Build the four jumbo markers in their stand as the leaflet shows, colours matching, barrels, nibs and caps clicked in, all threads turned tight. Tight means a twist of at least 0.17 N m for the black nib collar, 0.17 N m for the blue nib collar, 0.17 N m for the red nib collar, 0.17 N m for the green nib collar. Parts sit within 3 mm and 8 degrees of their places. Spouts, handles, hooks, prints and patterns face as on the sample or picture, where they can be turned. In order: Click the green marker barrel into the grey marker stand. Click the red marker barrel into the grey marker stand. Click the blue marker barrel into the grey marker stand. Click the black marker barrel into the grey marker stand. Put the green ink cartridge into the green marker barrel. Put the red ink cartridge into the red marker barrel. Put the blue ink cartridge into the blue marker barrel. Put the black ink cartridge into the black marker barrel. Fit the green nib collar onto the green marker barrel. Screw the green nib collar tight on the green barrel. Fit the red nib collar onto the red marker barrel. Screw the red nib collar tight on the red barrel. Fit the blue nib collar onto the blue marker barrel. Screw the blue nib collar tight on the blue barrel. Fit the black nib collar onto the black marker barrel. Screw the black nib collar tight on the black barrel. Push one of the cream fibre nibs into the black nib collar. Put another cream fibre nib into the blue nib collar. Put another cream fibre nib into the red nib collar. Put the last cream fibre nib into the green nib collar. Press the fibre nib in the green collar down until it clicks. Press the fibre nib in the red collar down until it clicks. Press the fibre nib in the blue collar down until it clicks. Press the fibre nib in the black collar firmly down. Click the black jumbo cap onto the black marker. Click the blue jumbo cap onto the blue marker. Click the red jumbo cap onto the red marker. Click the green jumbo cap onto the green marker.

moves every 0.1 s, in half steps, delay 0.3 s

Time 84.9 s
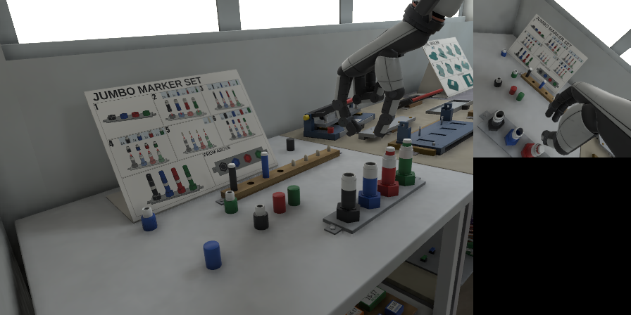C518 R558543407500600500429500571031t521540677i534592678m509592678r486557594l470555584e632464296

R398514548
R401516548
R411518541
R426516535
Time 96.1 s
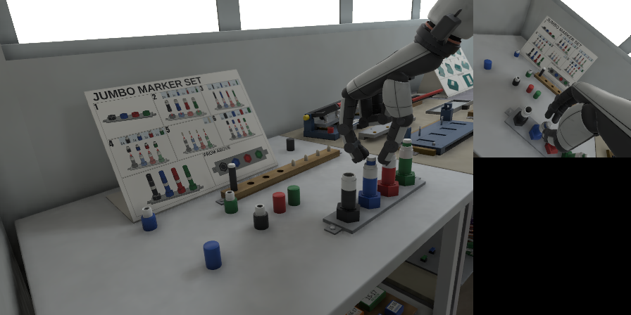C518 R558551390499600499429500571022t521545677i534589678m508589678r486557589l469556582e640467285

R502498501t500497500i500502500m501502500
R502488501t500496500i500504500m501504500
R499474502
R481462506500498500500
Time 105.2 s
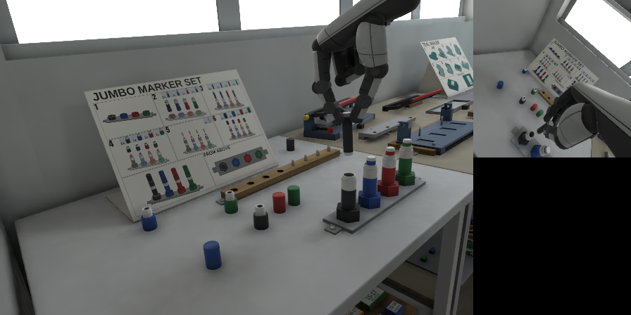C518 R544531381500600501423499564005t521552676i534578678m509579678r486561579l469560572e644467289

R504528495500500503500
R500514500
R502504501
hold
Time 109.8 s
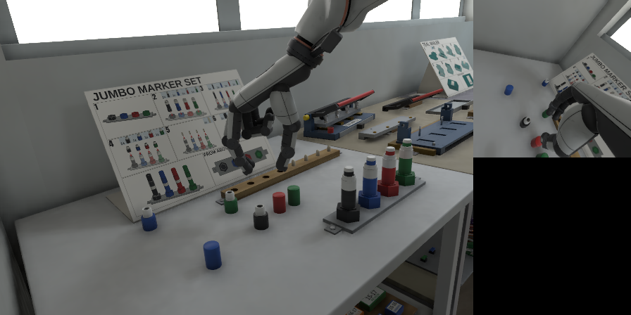C518 R506552393501600501402501518041t521535676i534598678m509598678r486557593l470555584e612465322

R478516509502494504500
R493508502
hold
hold
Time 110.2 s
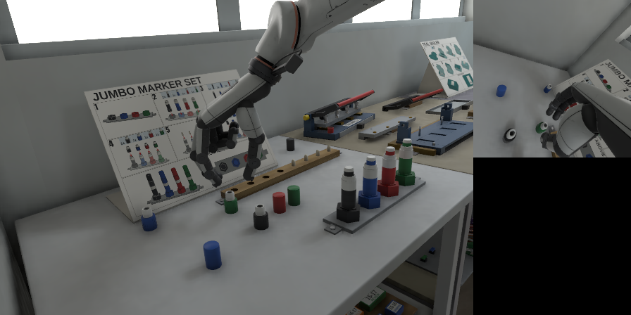C518 R491559398501600500400501500041t521535676i534598678m509598678r486557593l470555584e598472335

hold
hold
hold
R503496500
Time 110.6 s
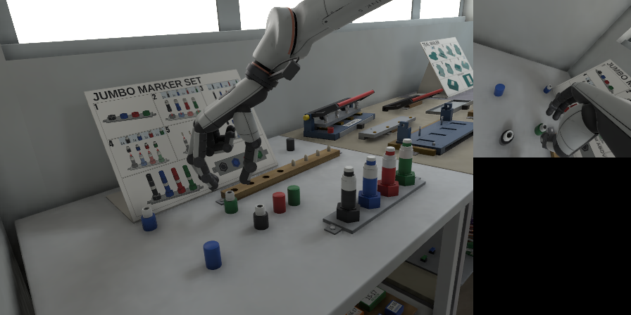C518 R491560399500600501400500500041t521535676i534598678m509598678r486557593l470555584e598472335

R504494498
hold
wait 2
R503510500
R503522500
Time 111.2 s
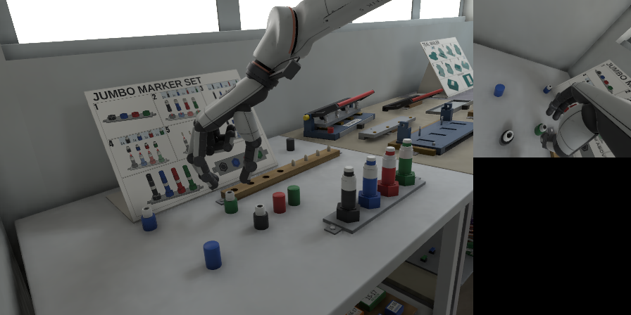C518 R491560399499600501400499500041t521535676i534598678m509598678r486557593l470555584e598472335

R503538500
R503548500
R503542500
R503526500
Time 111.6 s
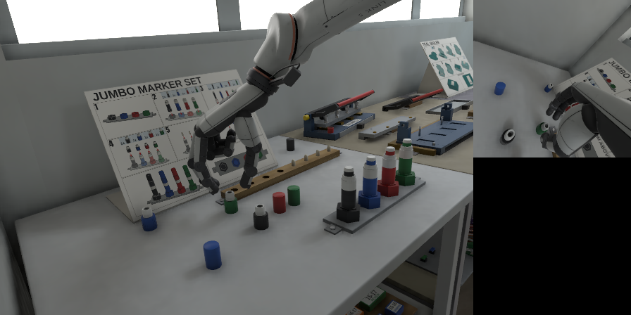C518 R491565399499600501400499500041t521535676i534598678m509598678r486557593l470555584e597472336

R504510498
hold
hold
hold
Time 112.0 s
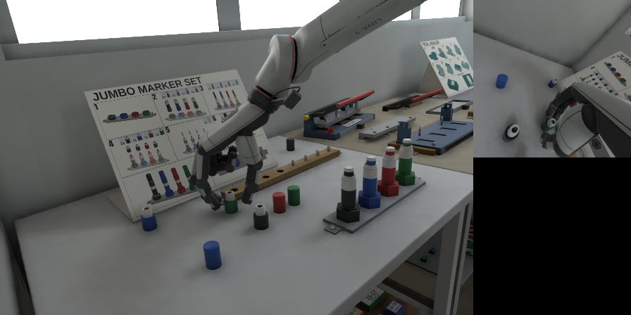C518 R491572399500600501400500500041t521535676i534598678m509598678r486557593l470555584e595473337

Rt500502501i500496500m500497500
Rt500505501i500494500m500494500
R503498500t500505500i500494500
Rt500506500i500494500m500494500
Rt500506500i500494500m500494500
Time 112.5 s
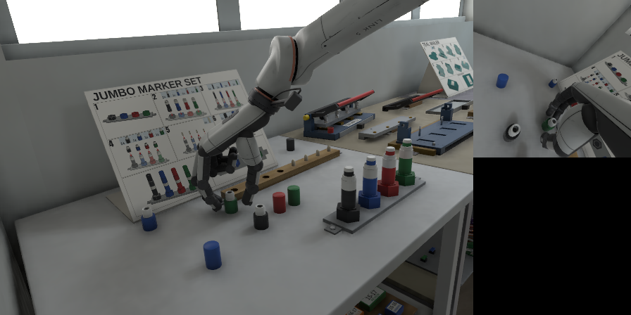C518 R491572399499600501400499500036t521537677i534594678m509595678r486557593l470555584e596473337

Rt500505500i500494500m500494500
Rt500506500i500494500m500494500
Rt500501500i500498500m500494500
Rt500506498i499497499m500498499
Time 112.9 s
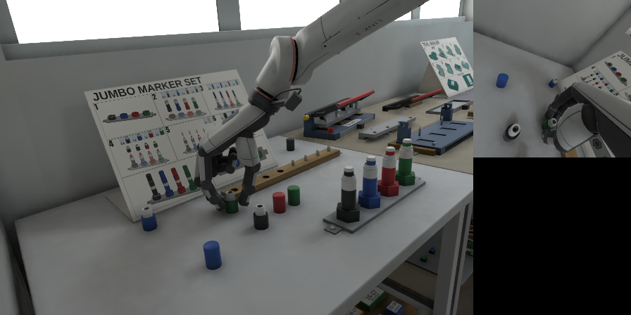C518 R491572399499600501400499500023t521544677i534588678m509588678r486557593l470555584e596473337

Rt501514496i499494498m500496497r500501497l500501497
Rt502520494i498492497m499493496r500500496l501500496
Rr500500496l501501496
Rt502519494i498490497m499491496r500500496l501501496
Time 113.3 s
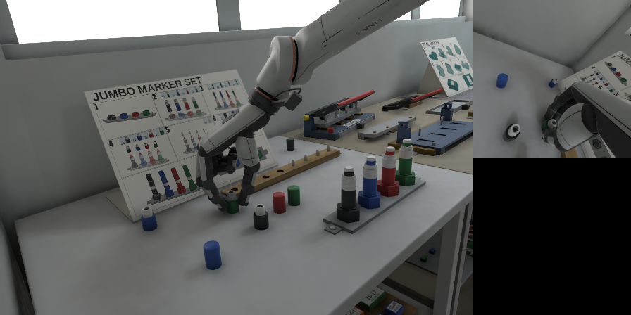C518 R491572399499600501400499500019t521545677i534585678m509586678r486557593l470556583e596473337

Rm500490496r499500496
Rr499501496l500501497
Rr500501496l500501497
Rt502519494i498489496r500501496l500501497
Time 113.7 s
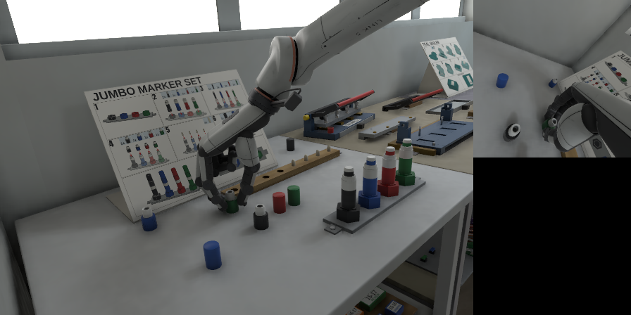C518 R491572399499600501400499500017t521547676i534585678m508586678r486557587l470557579e596473337

R501496498t502520494r500501496l500501497
R501488498l500501497
R503476500r499502498
R510456500500496500500
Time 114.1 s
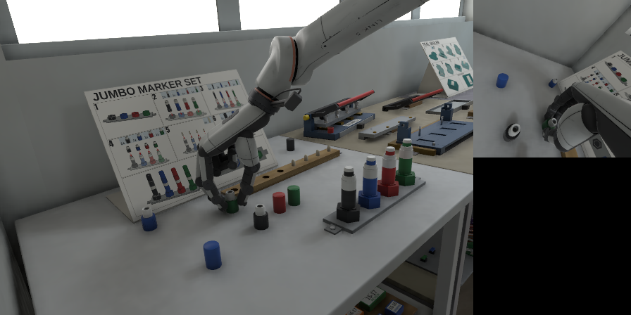C518 R491572399499600501400499500017t521547676i534584678m509585678r486558582l470558575e596473337

R522442501500492500500
R546432505500488500500t503520494r500502499
R570432510498484499500
R590440513498480499500
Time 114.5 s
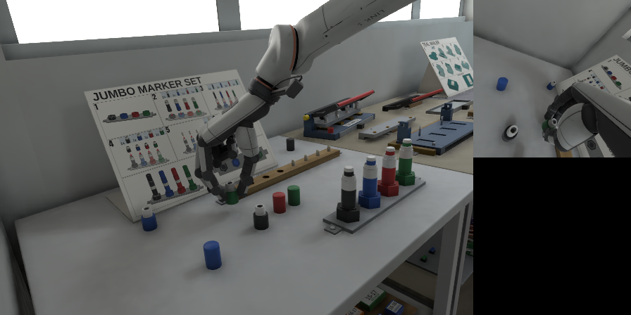C518 R493564399499600501400499497017t521547677i534584678m509585678r486560580l469559572e598472335

R606452515498476499500
R612462514498474499500
R614468516500472497500
R616474515498472496500
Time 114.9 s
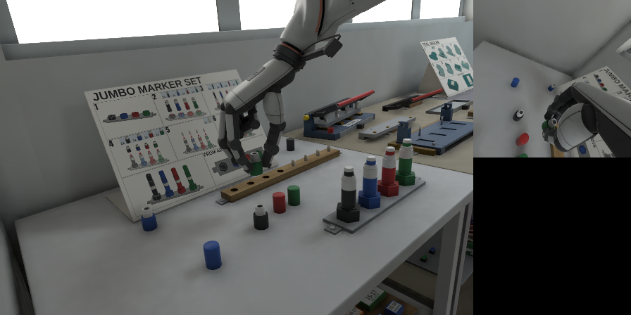C518 R511551401499600501402499482017t521547677i534584678m509585678r486561579l469559572e607468332

R616476515498470496500
R615476517498470496500
R615474517496472495500
R615476517496472495500
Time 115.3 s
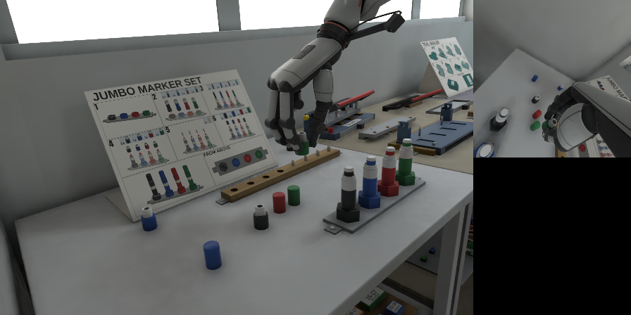C518 R532545404498600502406499465017t521547677i534584678m509585678r486561579l469559572e613467331

R616478515496474495500
R609480515496478495500
R605484514498480496500
R590490513498484496500
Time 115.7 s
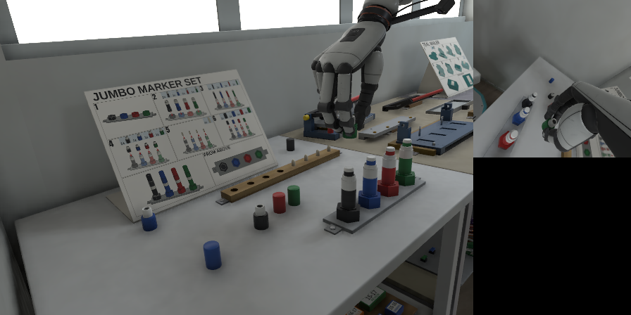C518 R560540408498600502417499444017t521547677i534584678m509585678r486561579l469559572e618467332

R571494509496488495500
R546502505
R528506503498496496500
R514506501
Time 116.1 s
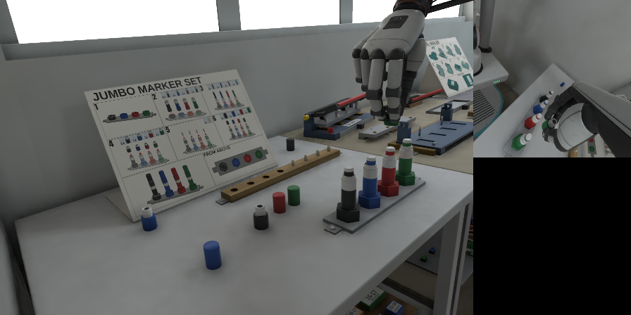C518 R580537410498600501425499434017t521547677i534584678m509585678r486561579l469559572e621467334

hold
hold
hold
hold
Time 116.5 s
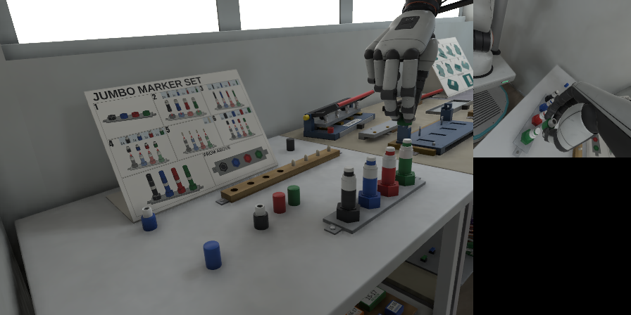C518 R583538411499600500426500433017t521547677i534584678m509585678r486561579l469559572e622467336

hold
R500500497
hold
R501500498
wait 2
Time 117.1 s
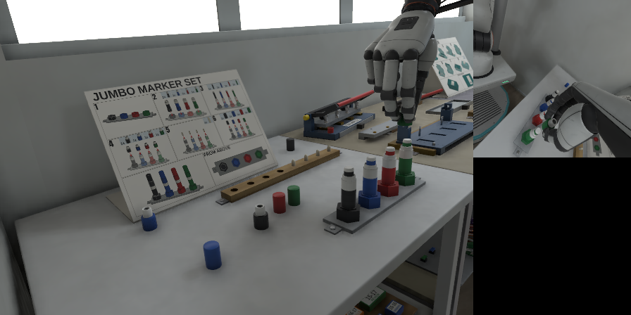C518 R583538411500600500426500433017t521547677i534584678m509585678r486561579l469559572e622467336

R503508500
R506518499
R510532497499500502500
R512542497500500503500
R508540499
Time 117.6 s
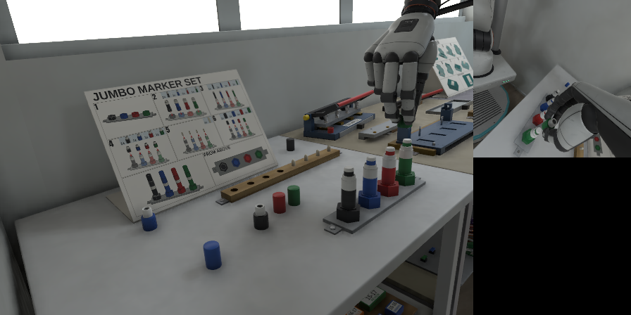C518 R583540411500600500426500433017t521547677i534584678m509585678r486561579l469559572e622467336

R504530498
R501520498
R501514498
hold
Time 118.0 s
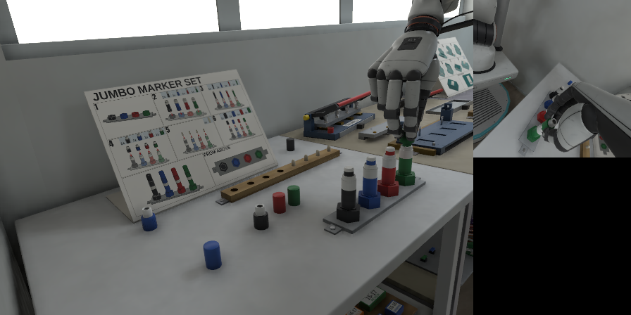C518 R585549411499600500426499433017t521547677i534584678m509585678r486561579l469559572e622468337

hold
hold
R501502498500516500500
R501502498500538500500
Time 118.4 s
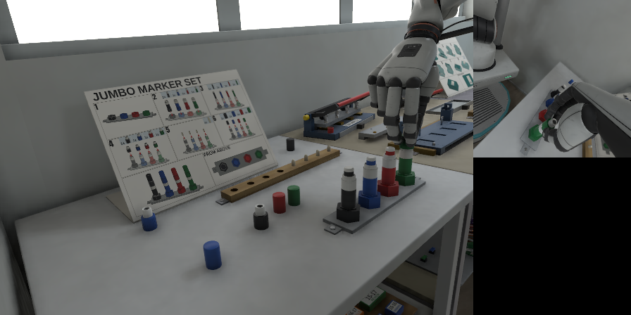C518 R585551411499600500426499433017t521547677i534584678m509585678r486561579l469559572e622468337

R501500498500566500500
R502500497500588500500
R502500497502594501500
R501500496504592501500
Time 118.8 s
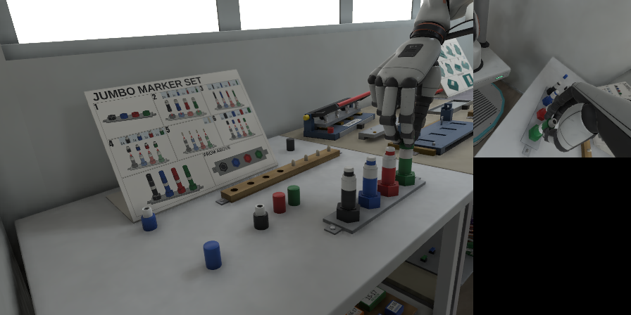C518 R585551411499600500410499456017t521547677i534584678m509585678r486561579l469559572e624466330

R500500497504586501500t504520494m500490496
R501500498504576501500
R501500498503568500500
R500502497503564500500
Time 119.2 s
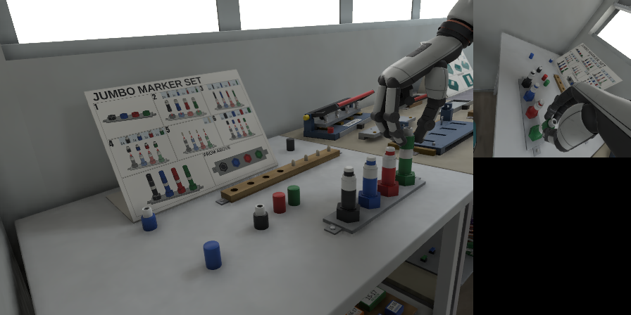C518 R585551411499600500401499516017t521547677i534584678m509585678r486561579l469559572e626463314

R500500497503556500500
R500502497503548500500
R501502498503544500500
R501502498501542498500
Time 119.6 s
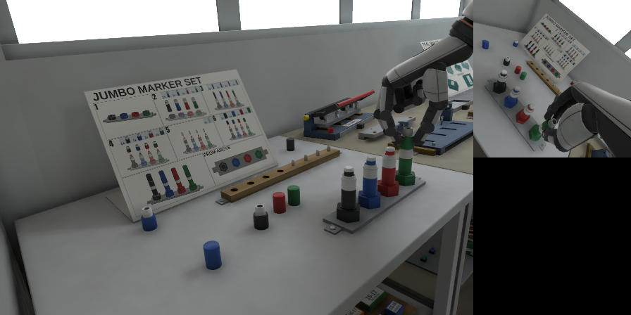C518 R585551411499600501422499562017t521546677i534584678m509585678r486561579l469559572e628464296

R500502497501542498500
R500502497501542498500
R500502497501540498500
R500502500501540498500
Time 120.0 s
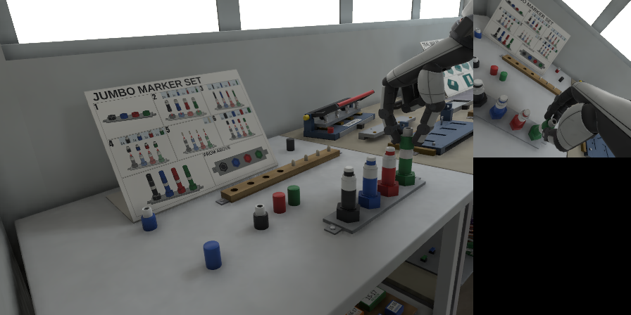C518 R585551411500600501450499587017t522546677i534584678m509585678r486561579l469559572e632466286

R500502500500540497500
R500502500498540499500
R500502500500544500500
R498502499500552497500
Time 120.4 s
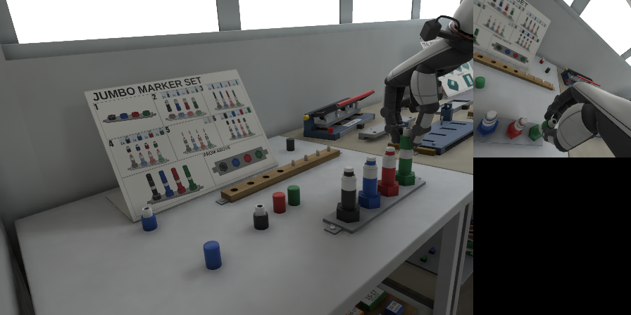C518 R584551410500600502479498598017t522547677i534584678m509585678r486561579l469559572e636466285

R500502500500556497500
R500502500500556497500
R500502500500568497500
R499502502498586499500
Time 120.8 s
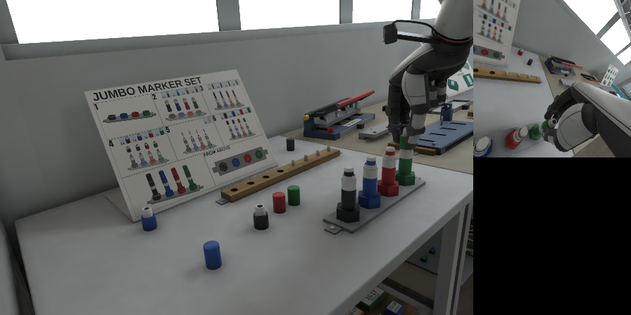C518 R584551410500600501511499599017t522546677i534584678m509585678r486561579l469559572e637466288

R499502502498598499500
R499502502497602498500
R500502503497606498500
R500502503497608498500
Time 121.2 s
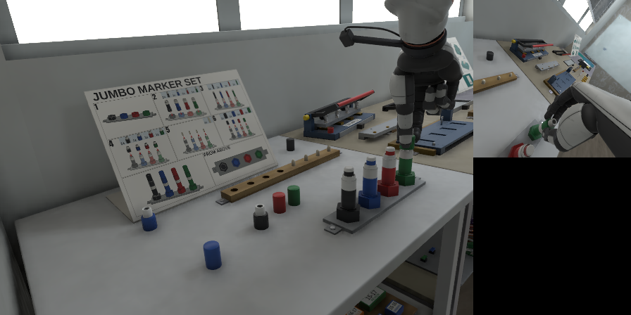C518 R584551411500600502570499571017t522546677i534584678m509585678r486561579l469559572e628463305

R502502501497610498500
R502502501497612500500
R502502501497612500500
R502502501497610500500
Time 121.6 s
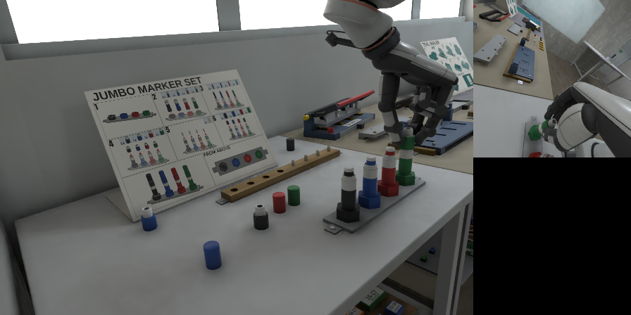C518 R584551411501600501600499497017t522546677i534584678m509585678r486561579l469559572e612466326

R502502501497610500500
R503502500497608500500
R503502500499604502500
R504502498499596502500
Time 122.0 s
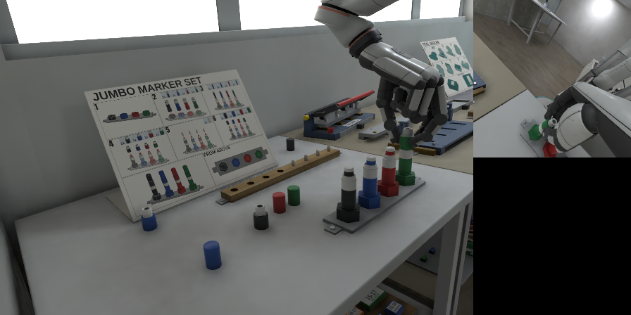C518 R584551411501600500564499423017t522546677i534584678m509585678r486561579l469559572e607473344

R504502498499588504500
R504500498500580503500
R504500498500570503500
R501500498500550503500
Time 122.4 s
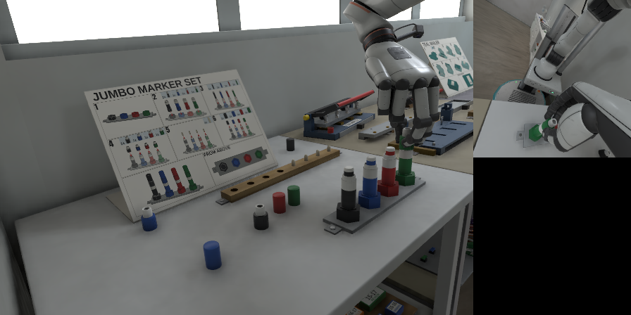C518 R585551411500600499496499400017t522546677i534584678m509585678r486561579l469559572e613474348

R501500498500524503500
hold
hold
Rt502516496i498492498m499492497
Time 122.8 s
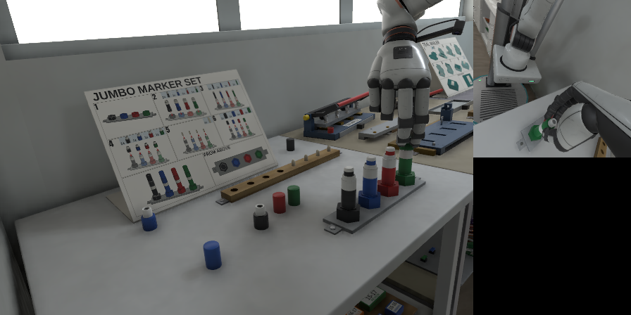C518 R585551411500600499459499409017t522546677i534584678m509585678r486561579l469559572e617472345

Rt501505499i499497499m500497499
Rt500499500i500501500m500501500
Rt500499500m500501500
Rt500499500i500502500m500502500
Rt500498500i500502500m500502500
Rt500496500i500505500m500505500r500499502l500499502
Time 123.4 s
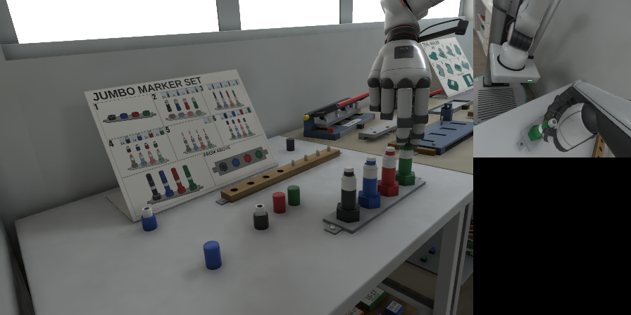C518 R585551411499600499459499409021t522544677i534586678m509586678r486561579l469559572e618471345

Ri500505500m500505500
Rt500499500i500503500m500503500r500497508l501497507
Rr500498505l501498505
R501498498500496500500r500496506l501497505
R501496498500482500500r500498505l501498504
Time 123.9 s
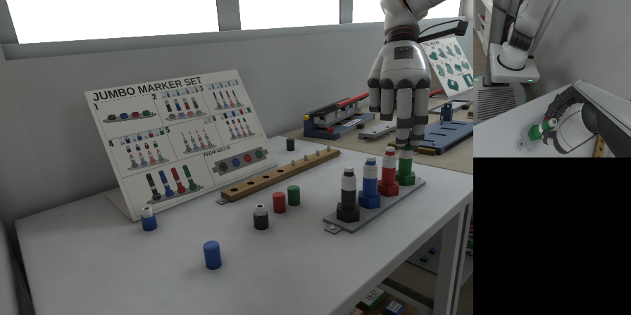C518 R585551411499600499459499409029t522541677i534591678m509591678r486560581l469558574e618471345

R500496500503466500500
R500494500503442500500r500500503l501500502
R498492499501424498500r500501502l501501502
R497494498501414498500r500501502
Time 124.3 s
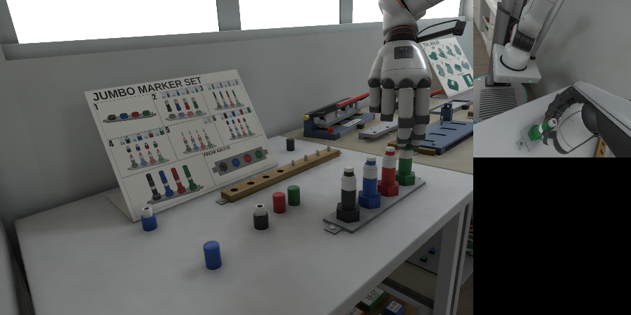C518 R585551411499600499468499405029t522541677i534592678m509592678r486556590l470554582e616472346

R497498498501408498500r500501502
R498498499500402497500l500501501
R500498497500394497500
R500498497500390497500
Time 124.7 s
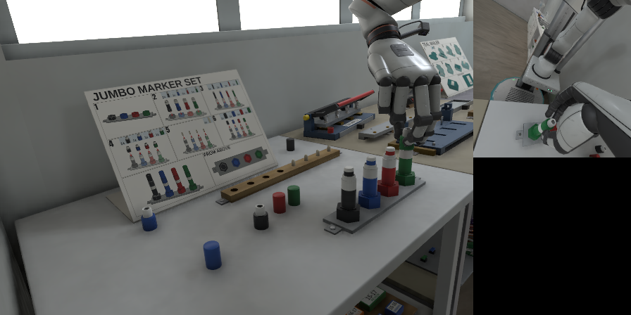C518 R585550411498600501525501403029t522541677i534592678m509592678r486557593l470555584e610473346

R501498496502390497500
R501498496501388498500
R501496496501388498500
R500496497503390500500
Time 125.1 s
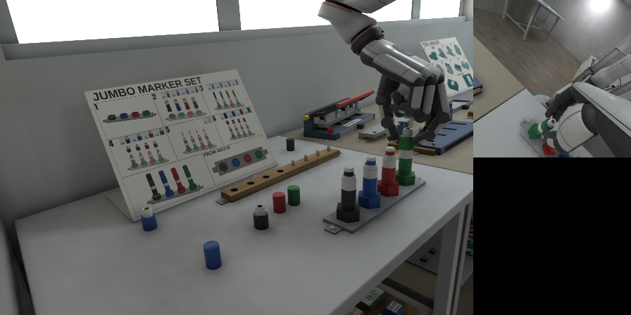C518 R584550411498600499582501443029t522541677i534592678m509592678r486557594l470556585e608470339

R501496496503390500500
R504496495502392501500
R502498497502394501500
R502498497503400502500
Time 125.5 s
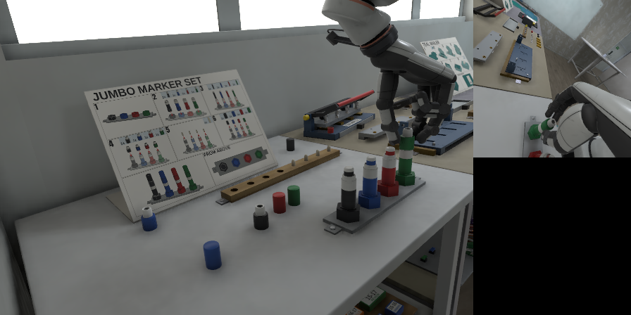C518 R584550411500600499597500524029t522541677i534592678m509592678r486557594l470556585e616464320

R502496497503414502500
R502496497503430502500
R501498498503436502500
R503498500502440504500
